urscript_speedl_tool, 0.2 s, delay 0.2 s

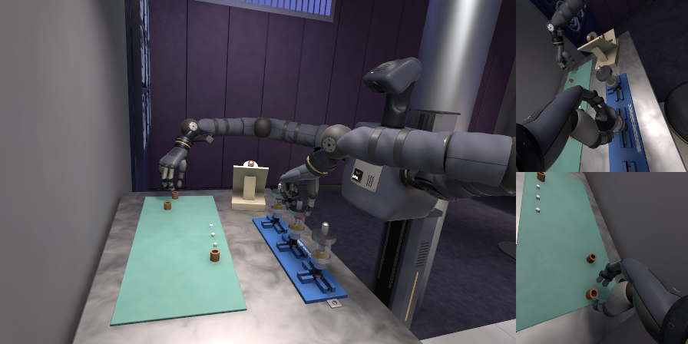R -273 365 1034, 0 100 0, -43 0 -90, 31, tips 15 24 124, 24 70 125, 6 69 126, -10 40 66, -22 39 60. L 128 294 728, 0 100 0, 60 0 -80, 44, tips 15 -16 124, 24 -76 126, 6 -75 125, -10 -42 56, -22 -42 51. Base. Camera 1281, 2 27 96, 100 -8 0

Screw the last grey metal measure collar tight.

speedl(in_tool([0.000, 0.000, 0.000, 0.00, 0.00, 0.00]), a=5) # right
rq_move(173) # right
set_thumb([0.000, 0.000, 0.000]) # right
set_index([0.000, 0.000, 0.000]) # right
set_middle([0.000, 0.000, 0.000]) # right
set_ring([0.000, 0.000, 0.000]) # right
set_little([0.000, 0.000, 0.000]) # right
speedl(in_tool([0.000, 0.002, 0.000, -0.01, 0.01, 1.96]), a=5) # left
rq_move(176) # left
set_thumb([0.000, 0.000, 0.000]) # left
set_index([0.000, 0.000, 0.000]) # left
set_middle([0.000, 0.000, 0.000]) # left
set_ring([0.000, 0.000, 0.000]) # left
set_little([0.000, 0.000, 0.000]) # left
set_base([0.000, 0.000, 0.00])
